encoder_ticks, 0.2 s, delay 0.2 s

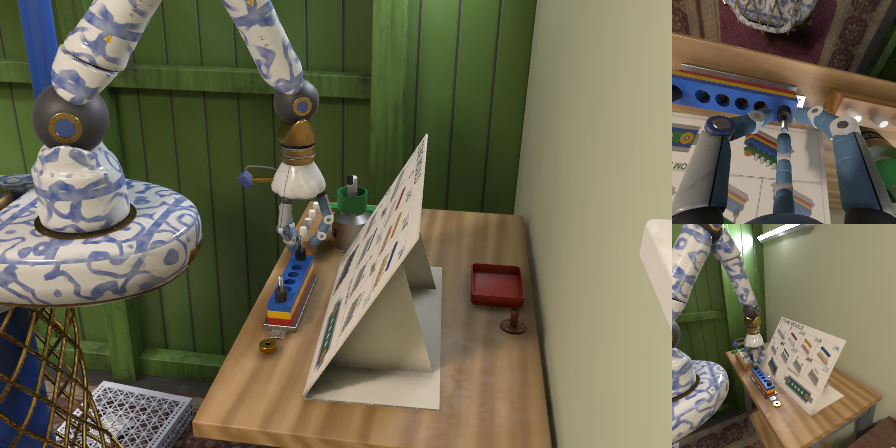R joints -19 27 5 129 -6 24 -43, 384 139 90, 0 0 -100, 32 95 0, 30, tips 0 -23 147, 20 11 147, -20 11 147. Torso joints 577. Base. Camera 647 -1020 669, -15 89 -42, 99 17 0
1837,2356,2107,3511,1984,2327,1560,30,0,-23,147,20,11,147,-20,11,147,577,0,0,2048

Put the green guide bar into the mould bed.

1894,2307,2114,3549,1989,2338,1507,30,0,-23,147,20,11,147,-21,11,147,577,0,0,2048
